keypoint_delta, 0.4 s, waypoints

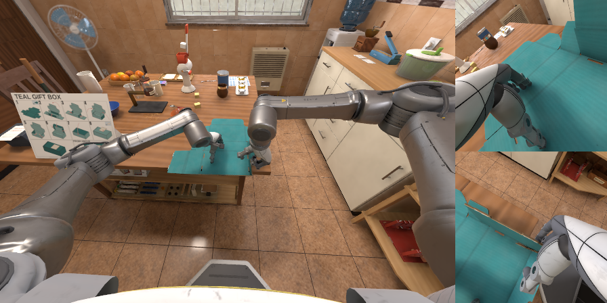R 81 480 393, -52 83 21, 84 54 0, 27, tips 15 20 122, 17 79 122, 7 47 79, -11 44 71. L -53 557 510, 5 100 1, -25 3 -97, 104, tips 9 8 133, 25 -113 135, 7 -114 135, -11 -113 131. Base. Head 2 47. Camera 574, 0 74 68, 100 0 0

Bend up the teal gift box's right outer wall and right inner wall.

R523489503483483498486495498i499501501m500501501r500500500 L499511500502496506495502481t500497501i500500500m500516502 B500499500
